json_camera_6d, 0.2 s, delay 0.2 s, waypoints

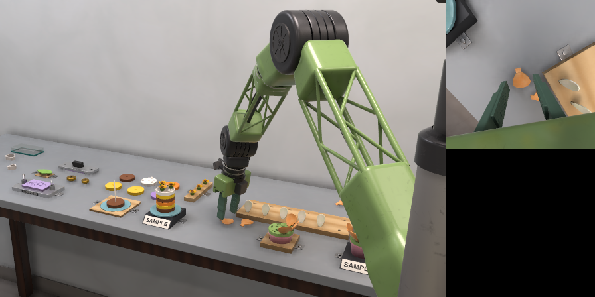R 11 197 1501, -13 90 42, 66 -23 71, 46. Base. Camera 695, 2 -95 -32
{"arm": {"position": [0.011, 0.197, 1.501], "rotation": [-0.738, -0.370, 0.564, 0.661, -0.232, 0.713], "gripper": 0.046}, "base": [0.000, 0.000, 0.000]}

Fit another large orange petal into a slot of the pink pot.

{"arm": {"position": [0.011, 0.216, 1.506], "rotation": [-0.740, -0.368, 0.562, 0.659, -0.232, 0.715], "gripper": 0.047}, "base": [0.000, 0.000, 0.000]}
